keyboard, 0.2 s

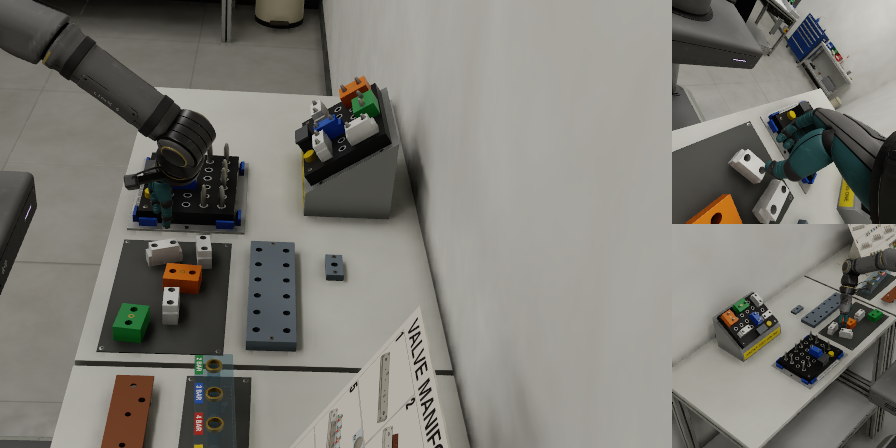R -206 795 1208, 0 100 0, -37 0 93, 29, tips 12 18 105, 18 60 105, 3 61 105. Base. Camera 880, 4 55 84, 100 -8 0

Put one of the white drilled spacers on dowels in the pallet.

> d1 f10 s1 x1
